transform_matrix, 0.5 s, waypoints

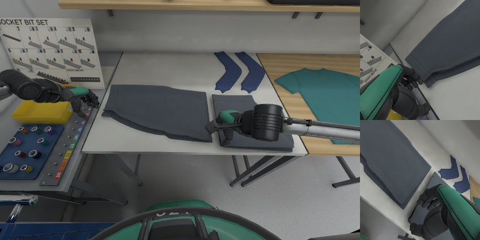R 347 -178 884, -8 0 -100, 100 1 -8, 44, tips 15 17 124, 21 76 126, 4 77 125, -13 77 122, -28 79 109. L 495 305 884, -7 2 -100, -94 33 8, 44, tips 15 -17 124, 21 -77 125, 4 -77 125, -13 -77 122, -28 -79 109. Base. Head -5 50. Camera 113 -7 1326, 57 -6 -82, -9 -100 1
right matrix: -0.009 0.996 -0.084 0.347 1.000 0.009 0.000 -0.178 0.001 -0.084 -0.996 0.884; gripper: 0.044; thumb: 0.015 0.017 0.124; index: 0.021 0.076 0.126; middle: 0.004 0.077 0.125; ring: -0.013 0.077 0.122; little: -0.028 0.079 0.109
left matrix: -0.327 -0.942 -0.075 0.495 -0.945 0.326 0.021 0.305 0.004 0.077 -0.997 0.884; gripper: 0.044; thumb: 0.015 -0.017 0.124; index: 0.021 -0.077 0.125; middle: 0.004 -0.077 0.125; ring: -0.013 -0.077 0.122; little: -0.028 -0.079 0.109
base: 0.000 0.000 0.000
head: -0.088 0.871

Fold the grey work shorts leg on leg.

right matrix: -0.082 0.997 -0.014 0.387 0.997 0.082 0.002 -0.247 0.003 -0.014 -1.000 0.920; thumb: 0.015 0.018 0.124
left matrix: -0.430 -0.903 -0.009 0.539 -0.903 0.430 0.000 0.325 0.004 0.009 -1.000 0.920; thumb: 0.015 -0.018 0.124; index: 0.021 -0.076 0.125; middle: 0.004 -0.076 0.125
base: 0.001 0.000 0.001
